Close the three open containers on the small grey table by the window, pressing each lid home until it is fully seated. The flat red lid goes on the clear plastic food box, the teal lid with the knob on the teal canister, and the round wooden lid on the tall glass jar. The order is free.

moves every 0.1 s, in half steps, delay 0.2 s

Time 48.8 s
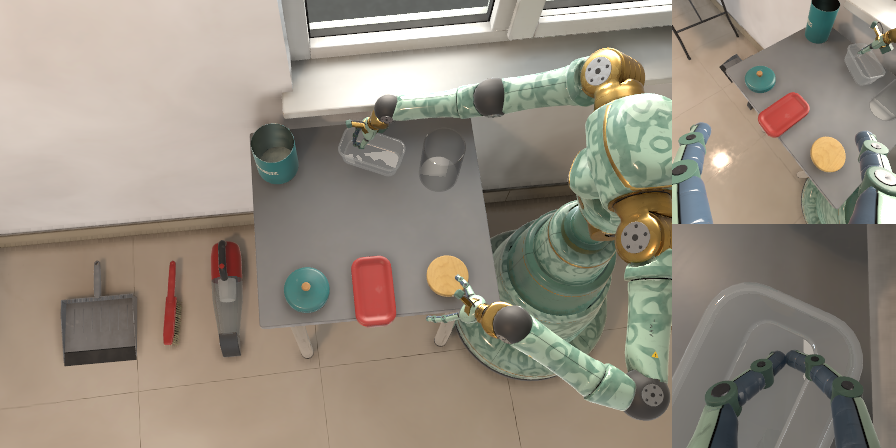C570 R494947468454589494486500599000t500496597i500506597e571883462 L537868346440566545559500581083t500550596i500451597e619848297

Rt500512493i500482489
Rt500505498i500493497
Rt500504499i500494498
R502480497498496499500t500499500i500499499
R504450488498488499500t500481504i500517504
R506426472499480502500t500462503i500538503
R507416452499474502500t500459499i500543499
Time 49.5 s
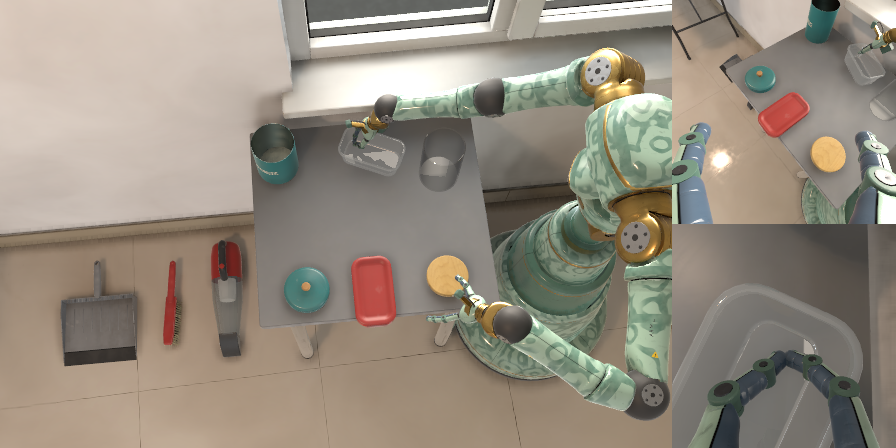C570 R494945467455589492484500599000t500496597i500505597e573885464 L537868346440566545559500580083t500550596i500451597e619848297

R506414436499474502500t500471496 L503498500
R505418428500474500500i500514495
R504424422500474500500
R505428418499474502500t500499499
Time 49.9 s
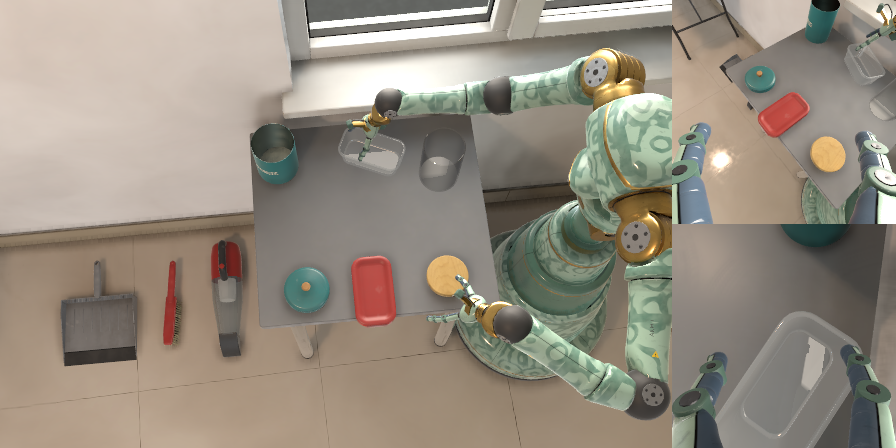C570 R495930458456588485469500595078t500455598i500544599e577888466 L537868346440566545559500580083t500550596i500451597e619848297

R506430416499474502500
R505432415499474502500
R505432415499476502500
R506434414498476499500e469474468
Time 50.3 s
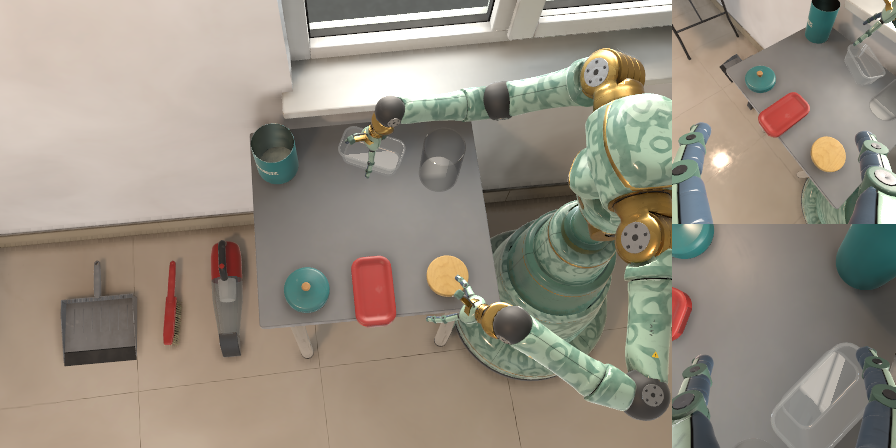C570 R496914440459588477451500587083t500451596i500549597e575887462 L537868345440566545559500581083t500550596i500451597e619848297

R507436412498476499500
R504438412499474502500
R506440411499474502500
R506440411499474502500
